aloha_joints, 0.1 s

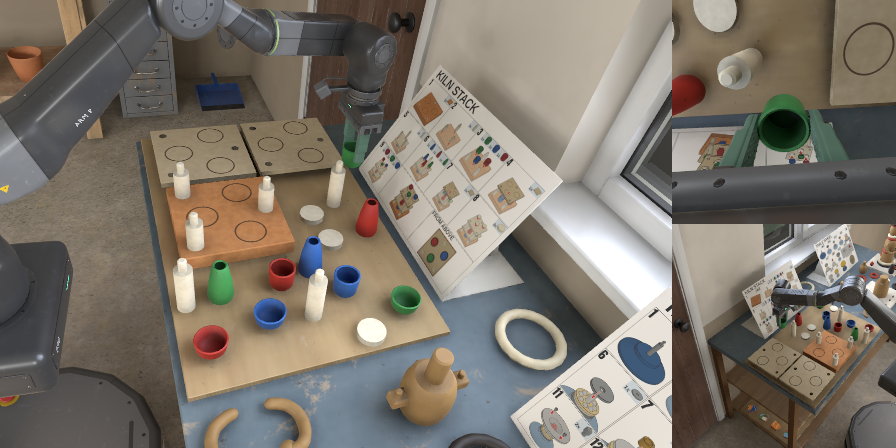R joints -26 64 36 0 79 18, 730 253 118, 0 0 -100, -13 99 0, 47. Torso joints 445. Base. Camera 386 -615 724, 27 70 -66, 96 -25 13
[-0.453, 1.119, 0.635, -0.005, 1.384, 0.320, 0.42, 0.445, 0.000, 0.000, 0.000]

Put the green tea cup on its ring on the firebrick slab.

[-0.459, 1.050, 0.668, -0.004, 1.423, 0.326, 0.37, 0.445, 0.000, 0.000, 0.000]
